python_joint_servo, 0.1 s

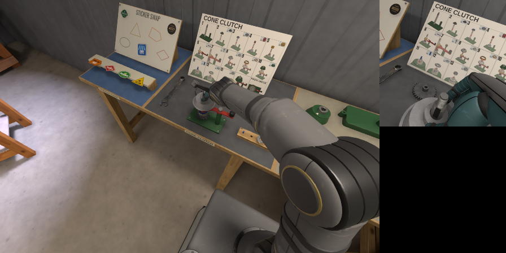R joints -48 17 -3 104 -31 17 81, 441 378 968, 0 46 -89, 100 0 0, 17, tips 12 18 104, 12 59 105, 5 38 52. Torso joints 499. Base. Camera 1 195 1459, 48 28 -83, 50 -87 0
arm.servo_j([-0.831, 0.293, -0.046, 1.820, -0.542, 0.304, 1.410])
arm.gripper.move(0.017)
arm.move_thumb(0.012, 0.018, 0.104)
arm.move_index(0.012, 0.059, 0.105)
arm.move_middle(0.005, 0.038, 0.052)
torso.move(0.499)
base.move(0.000, 0.000, 0.000)

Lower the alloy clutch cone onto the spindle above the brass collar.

arm.servo_j([-0.835, 0.298, -0.051, 1.822, -0.549, 0.298, 1.419])
arm.gripper.move(0.018)
arm.move_thumb(0.012, 0.017, 0.104)
arm.move_index(0.012, 0.060, 0.105)
